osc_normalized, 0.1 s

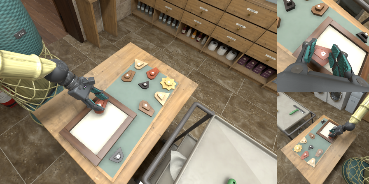R 712 -146 79, 59 9 -80, 14 -99 0, 49. Camera 944 -375 676, -13 51 -85, 93 36 7

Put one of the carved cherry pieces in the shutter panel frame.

[0.006, 0.003, -0.014, 0.000, 0.000, 0.000, 0.31]
